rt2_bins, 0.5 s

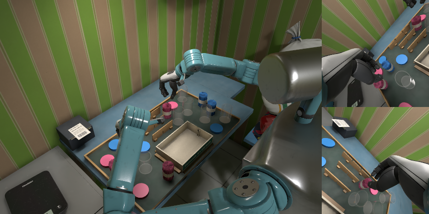R 602 -78 180, -1 -1 -100, 100 9 -1, 18, tips 15 30 124, 21 63 126, 4 63 125. L 528 219 174, -1 0 -100, -98 17 1, 18, tips 15 -30 125, 21 -63 126, 4 -64 125. Base. Camera 35 558 824, 53 -55 -64, -73 -68 -2

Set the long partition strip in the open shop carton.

0 182 180 85 128 127 113 206 128 128 128 128 128 128 128 128 128 128 128 128 128 128 128 207 128 128 128 128 128 128 128 128 128 128 128 128
